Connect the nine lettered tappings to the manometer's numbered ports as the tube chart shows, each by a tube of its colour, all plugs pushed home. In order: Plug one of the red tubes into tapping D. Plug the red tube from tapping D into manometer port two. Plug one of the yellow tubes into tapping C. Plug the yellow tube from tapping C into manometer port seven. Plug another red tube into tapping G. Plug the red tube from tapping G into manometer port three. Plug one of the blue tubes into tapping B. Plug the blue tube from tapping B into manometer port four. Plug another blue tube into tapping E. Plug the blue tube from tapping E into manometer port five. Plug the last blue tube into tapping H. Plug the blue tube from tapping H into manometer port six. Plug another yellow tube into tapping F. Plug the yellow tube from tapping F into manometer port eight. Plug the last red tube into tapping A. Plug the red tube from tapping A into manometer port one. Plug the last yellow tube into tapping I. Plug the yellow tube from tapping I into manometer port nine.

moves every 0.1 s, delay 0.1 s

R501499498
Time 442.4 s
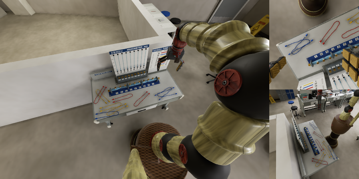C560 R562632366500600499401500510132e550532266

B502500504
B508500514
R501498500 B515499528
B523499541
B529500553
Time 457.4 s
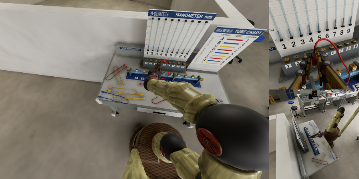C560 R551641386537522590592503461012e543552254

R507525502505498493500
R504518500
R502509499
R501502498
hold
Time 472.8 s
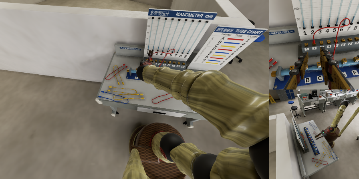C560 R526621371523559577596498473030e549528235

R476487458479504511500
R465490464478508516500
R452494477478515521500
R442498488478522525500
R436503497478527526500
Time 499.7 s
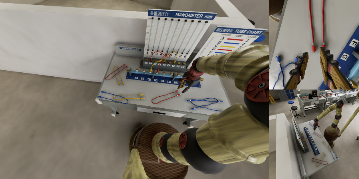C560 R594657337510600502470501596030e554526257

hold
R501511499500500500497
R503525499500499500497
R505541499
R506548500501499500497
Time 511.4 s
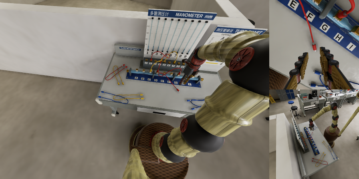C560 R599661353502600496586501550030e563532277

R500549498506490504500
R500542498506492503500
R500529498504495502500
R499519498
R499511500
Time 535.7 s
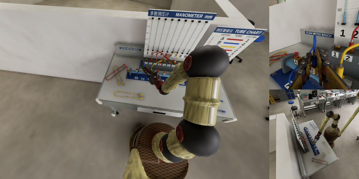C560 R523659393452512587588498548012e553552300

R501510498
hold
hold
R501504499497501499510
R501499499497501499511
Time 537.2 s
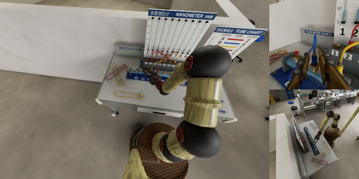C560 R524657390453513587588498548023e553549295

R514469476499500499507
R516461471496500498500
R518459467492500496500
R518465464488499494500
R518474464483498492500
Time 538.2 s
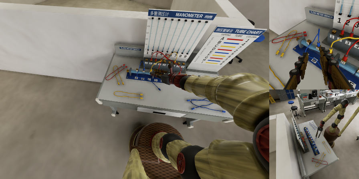C560 R538636360454560565584507553030e546526239

R508500481475496491500
R509501488474496488500
R512500496474496485500
R515501507474497482500
R518501518474498478500
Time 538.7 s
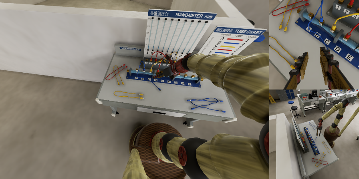C560 R543637356468590528583512554030e548524246

R518500525475499476500
R517499526478499476500
R514499520483499481500
R510499513489499487500
R506498506494499493500
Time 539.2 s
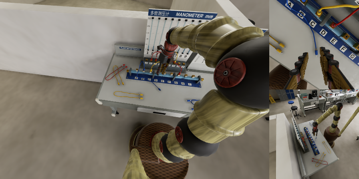C560 R550637365502600494585502553030e548529271

R503498502498500497500
hold
hold
R503504496500499500500
R505511491
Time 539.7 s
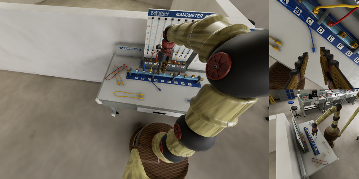C560 R551638366504600492585501553030e547529274

R507522486499498499500
R508531484
R509543483499498500500
R509551484500498500500
R507554487
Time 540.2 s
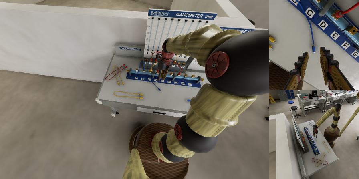C560 R555657359505599490583501556030e548531277

R505552490
R503545494500499500500
R502537496
R501526498
R501516498
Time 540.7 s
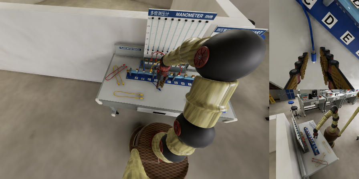C560 R556679356505599490582501557030e549536288

R500508499
R500504499
hold
hold
R501500500500500500470
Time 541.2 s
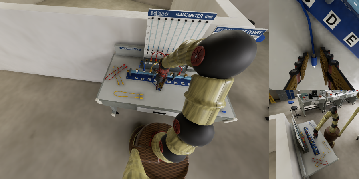C560 R556682356506599491582501557030e549537290

hold
hold
R500500499
hold
hold
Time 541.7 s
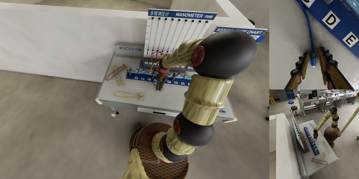C560 R556682356506599491582500557021e549537290

hold
hold
hold
hold
hold
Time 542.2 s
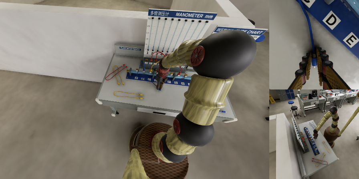C560 R556682356506599491582500557013e549537290

hold
hold
hold
R501491499
R501482500501500501500
R501469505505501503500
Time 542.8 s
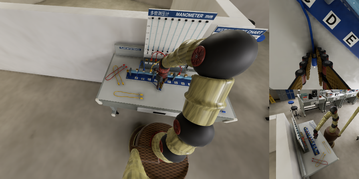C560 R556679356505599491582501557012e549536287

R502460511510502507500
R503450519516503512500
R503445525521504516500
R503444529524505520500
R504446532526505522500
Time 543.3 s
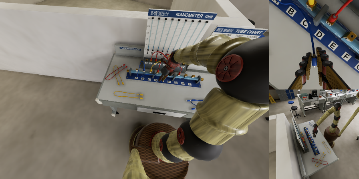C560 R556655367484596521585503552012e552528267

R505447534527505523500
R505447534527505523500
R505450534527505522500
R506456536527506519500
R506470539526508515500
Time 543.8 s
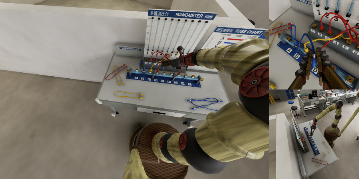C560 R558630385456565562587512548012e555528261

R507484542525509511500e511508524
R508500544524511506500e512512535
R509513545522513502500
R509524542520514500500
R508529538518513500500
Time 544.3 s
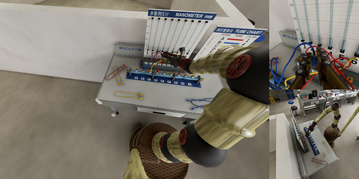C560 R563631408466531589594503535012e560535277

R507532530515511500500
R505532522512508500500
R502527511507505500500
R501521504
R500510500
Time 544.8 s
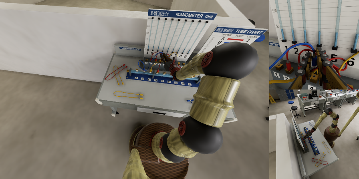C560 R565645418477515596597498524012e564548295

R500504499
hold
hold
hold
hold
R500504499
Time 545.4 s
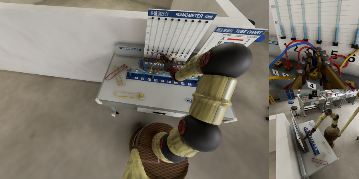C560 R565647418477515596597498524012e564549296

R500510499
R500512499
R500509499
R500506499
R500505499
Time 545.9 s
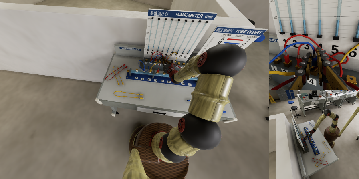C560 R565652418477515596597498524012e565551299

R500504499
R501505499
R501504499500500500500
hold
hold
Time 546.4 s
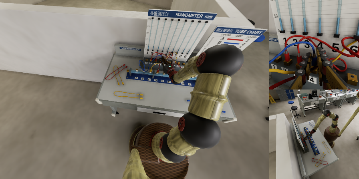C560 R565653418477514596597498524012e566553301

hold
R501505499
R500508499
R501510498
R501512498
R501513498
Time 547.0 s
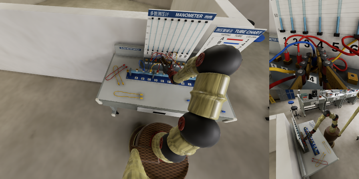C560 R565654419477512596597497524012e566554303

R501513498
hold
R501513498
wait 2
R501515498
R500517497
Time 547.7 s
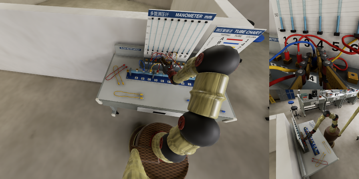C560 R565654419477512597597497524012e567555304

hold
hold
R501508499496500501510
R501500500
R501498500
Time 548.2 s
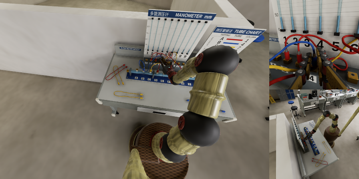C560 R565654419476512596597497524012e566554303

hold
hold
R500499498
hold
hold
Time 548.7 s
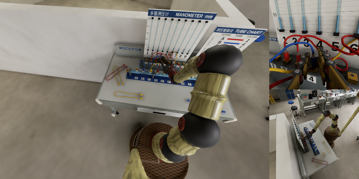C560 R565654418477514596597498524022e566553301

hold
hold
R500499500
hold
R500498501
R500497501
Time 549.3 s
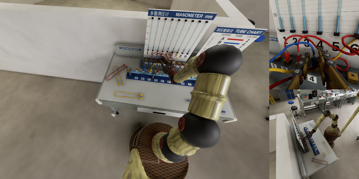C560 R565654418477514596597498524022e566553301

hold
R500498500
hold
hold
R500498500500500500478
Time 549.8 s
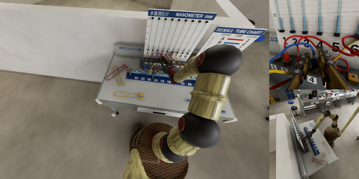C560 R564654419477514596597498524022e565553301

hold
hold
hold
hold
hold
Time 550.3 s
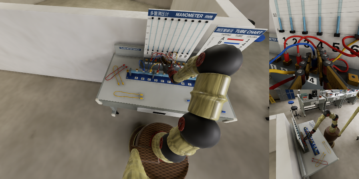C560 R564653419477514596597498524013e565553301

hold
hold
hold
hold
hold
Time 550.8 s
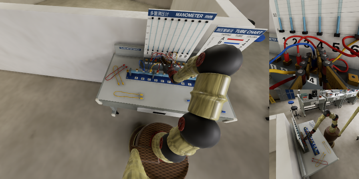C560 R564653419477514596597498524012e565553301

hold
R501501498
R501504498
R501506498
R501508498
R501508498
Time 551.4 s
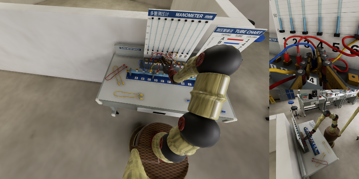C560 R565654419476513596597498524012e566554303

R501509498
hold
hold
R500504499497501499510
R500499500497501499511
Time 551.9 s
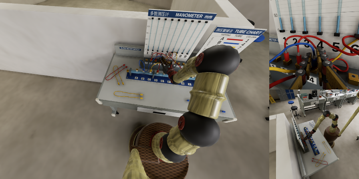C560 R565654420476512596597498524012e566554303

R501498500
R501498499
hold
hold
hold
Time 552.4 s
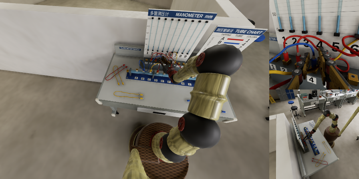C560 R565654419477515596597498523023e565553301

hold
hold
R502495493
R504490486
R505479478
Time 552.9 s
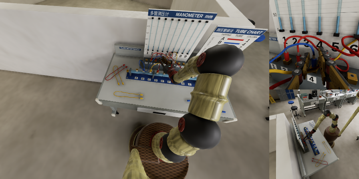C560 R565652416477515596597498523023e565551298

R507470472499500500507
R509461464496500499500
R510457459493499499500
R511458453489499497500
R512464449484500496500
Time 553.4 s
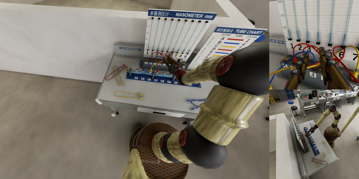C560 R569634398477524594597498524030e560535272

R513470447482500496500
R513475448481500495500
R514479451481500495500
R514481453481500495500
R513483454481499495500
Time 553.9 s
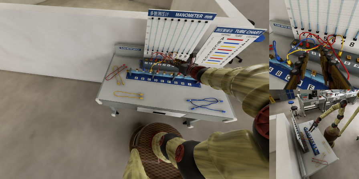C560 R575622372480554582597499525030e547525240

R513485454481498493500
R515490456483495489500
R516494460486489483500
R518501469489480477500
R518506477492472472500
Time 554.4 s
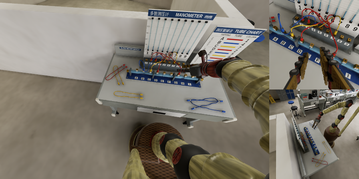C560 R582618352486577562590483541030e538525228

R518512484495466469500
R518514488497461467500
R518515489497459467500
R518515489496458469500
R517515489495458470500
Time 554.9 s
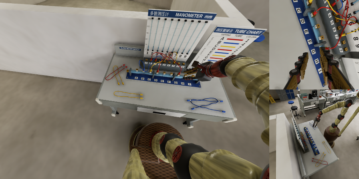C560 R591626345494587550524453585030e540525231

R517515489494457471500
R517514489494456472500
R517515489493456474500
R517515489492455476500
R517515489491454478500
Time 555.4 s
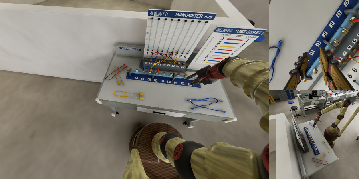C560 R600634339502593538437472573030e544525237

R517515489491453481500
R517515489491452483500
R517515489491451486500
R517515489491451489500
R516516488491450491500
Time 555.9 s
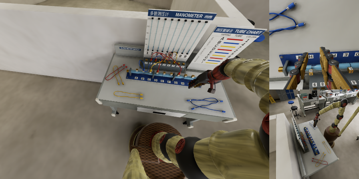C560 R609643334501597524400501498030e551525246

R516515489492449492500
R517515489493449494500
R516515489494449496500
R516515489494449497500
R516514489495449498500
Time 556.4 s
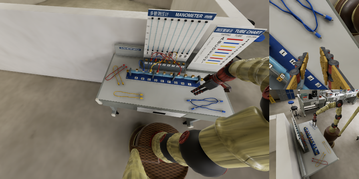C560 R617651328493599509442504419030e561528256

R514513490496454499500
R512511491497461501500
R508507494498471501500
R505504496499481501500
R501501497500491500500
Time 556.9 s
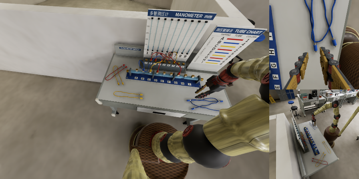C560 R623657325489599499500499400030e569530263

hold
hold
hold
hold
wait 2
R498498499
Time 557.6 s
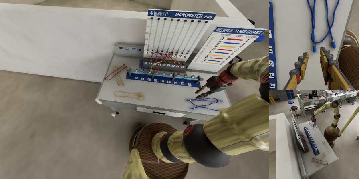C560 R623657325489599499503499400030e569530263

hold
hold
hold
R496508499500499500493e505499506
R492520498
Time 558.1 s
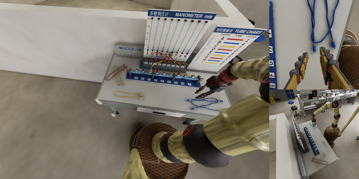C560 R622659325489599499503499400030e569531263

R487535498
R485543498
R487539498
R491529498
R495518498
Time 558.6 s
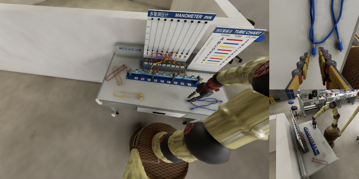C560 R616678324489599498504499400023e574535270

R497512498
R499507499
R500504500
R500501500500499500500
hold
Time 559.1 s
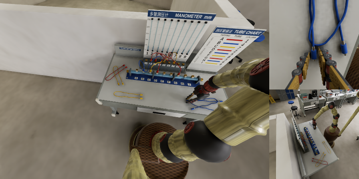C560 R616683324489599499504499400023e576536273

hold
hold
R502499499
R506499499
R508498500
R507498500
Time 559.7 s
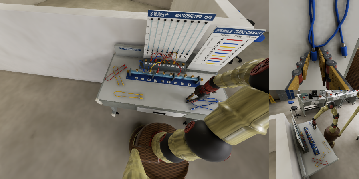C560 R618683324489599499504499400023e577537273

R504499499
R501500499
hold
hold
hold
R499500499
